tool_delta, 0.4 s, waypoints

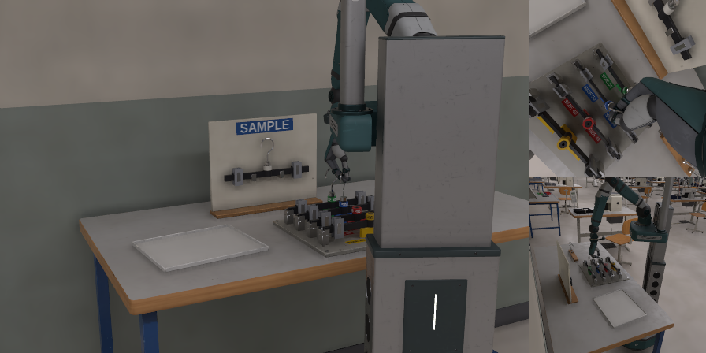R 230 440 1838, 36 79 -49, -47 61 64, 0, tips 14 44 122, 19 51 125, 4 50 124. Base. Camera 593, 0 23 97, 100 1 0

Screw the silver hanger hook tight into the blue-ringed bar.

R504504497499563583500t503515494i501486494m500497499 B500500500
